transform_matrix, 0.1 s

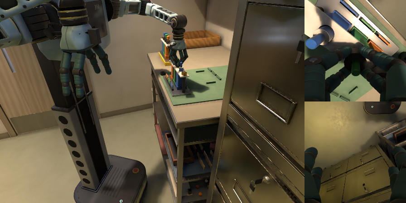R 303 -328 1209, 0 0 -100, 0 100 0, 112, tips 19 -66 131, 19 66 131, -19 66 131, -19 -66 131. L 400 348 1016, 0 0 -100, -91 41 0, 9, tips 19 13 129, 19 -13 130, -19 -13 130, -19 13 130. Base. Camera 605 -694 1402, -29 80 -52, 95 31 -6
right matrix: -1.000 0.000 -0.003 0.303 0.000 1.000 -0.001 -0.328 0.003 -0.001 -1.000 1.209; gripper: 0.112; thumb: 0.019 -0.066 0.131; index: 0.019 0.066 0.131; middle: -0.019 0.066 0.131; ring: -0.019 -0.066 0.131
left matrix: -0.414 -0.910 0.003 0.400 -0.910 0.414 0.002 0.348 -0.003 -0.002 -1.000 1.016; gripper: 0.009; thumb: 0.019 0.013 0.129; index: 0.019 -0.013 0.130; middle: -0.019 -0.013 0.130; ring: -0.019 0.013 0.130
base: 0.000 0.000 0.000

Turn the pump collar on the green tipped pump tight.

right matrix: -1.000 0.000 -0.001 0.303 0.000 1.000 0.000 -0.329 0.001 0.000 -1.000 1.209
left matrix: -0.413 -0.911 0.002 0.399 -0.911 0.413 0.002 0.348 -0.003 -0.001 -1.000 1.017; gripper: 0.008; index: 0.019 -0.014 0.130; middle: -0.019 -0.014 0.130; ring: -0.019 0.015 0.130
